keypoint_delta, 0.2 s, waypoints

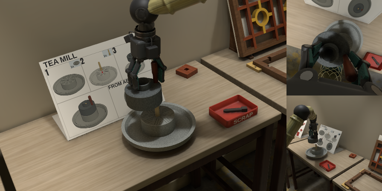R -48 614 1039, -7 100 -4, 87 8 50, 81. Camera 858, -5 54 84, 100 9 0

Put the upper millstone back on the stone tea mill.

R528495521508501504491500494
